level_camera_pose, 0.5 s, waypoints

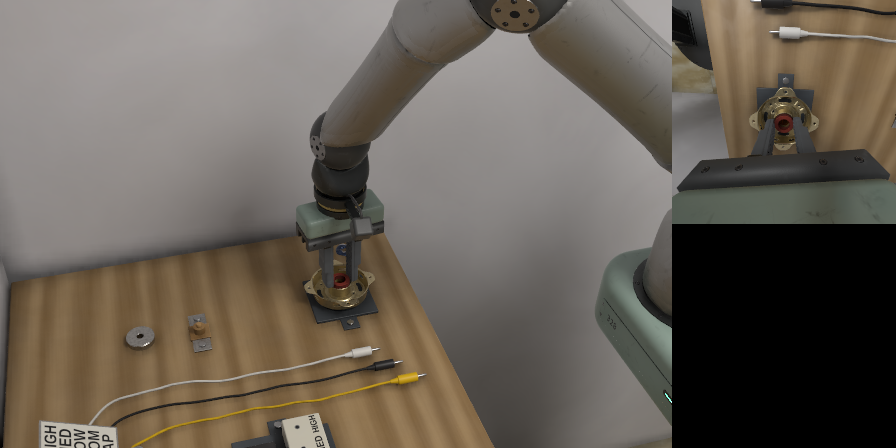R 7 788 916, 0 100 0, -92 0 -39, 26. Camera 832, 0 61 80, 100 0 0
R502697479500600500408500461026

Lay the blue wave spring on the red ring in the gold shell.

R502696479500600500408500461038
